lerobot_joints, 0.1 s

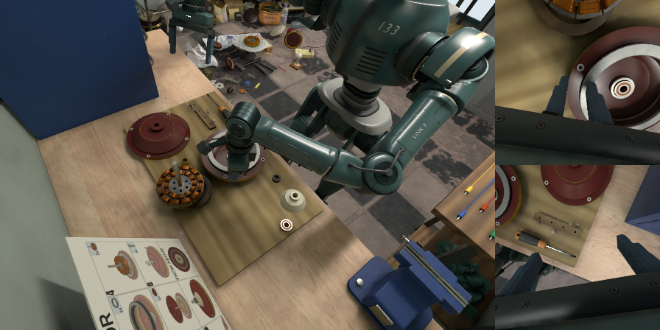R joints 70 76 -57 113 -89 84 1, 445 -332 192, 29 20 -94, 57 -82 0, 110. L joints 68 14 -67 77 -115 97 25, 520 39 67, 4 -5 -100, -52 -85 3, 27. Torso joints 438. Base. Camera 750 355 667, -38 -43 -82, -82 57 8
{"right_j1.pos": 69.8, "right_j2.pos": 76.1, "right_j3.pos": -57.0, "right_j4.pos": 112.7, "right_j5.pos": -89.4, "right_j6.pos": 83.7, "right_j7.pos": 0.6, "right_grip.pos": 100, "left_j1.pos": 67.9, "left_j2.pos": 14.1, "left_j3.pos": -67.2, "left_j4.pos": 77.1, "left_j5.pos": -115.1, "left_j6.pos": 97.0, "left_j7.pos": 24.9, "left_grip.pos": 24, "t1.pos": 438.1, "forward.pos": 0.0, "left.pos": 0.0, "turn_left.pos": 0.0}

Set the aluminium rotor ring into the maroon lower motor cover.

{"right_j1.pos": 70.1, "right_j2.pos": 75.7, "right_j3.pos": -57.0, "right_j4.pos": 112.3, "right_j5.pos": -89.4, "right_j6.pos": 84.2, "right_j7.pos": 0.5, "right_grip.pos": 100, "left_j1.pos": 67.5, "left_j2.pos": 13.9, "left_j3.pos": -68.2, "left_j4.pos": 77.1, "left_j5.pos": -115.8, "left_j6.pos": 96.7, "left_j7.pos": 25.3, "left_grip.pos": 25, "t1.pos": 436.7, "forward.pos": 0.1, "left.pos": -0.2, "turn_left.pos": 0.0}
